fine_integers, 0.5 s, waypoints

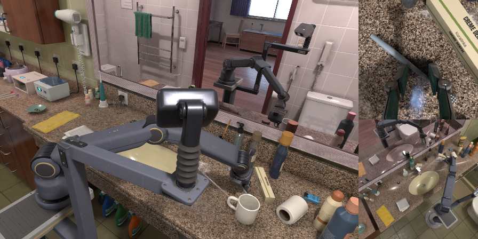R 596 -451 933, 51 1 -86, 2 -100 0, 34. Camera -128 -589 1594, 74 46 -49, 56 -82 6
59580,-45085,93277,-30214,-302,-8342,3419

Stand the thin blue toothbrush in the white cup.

59592,-45101,93131,-30237,-170,-8349,31
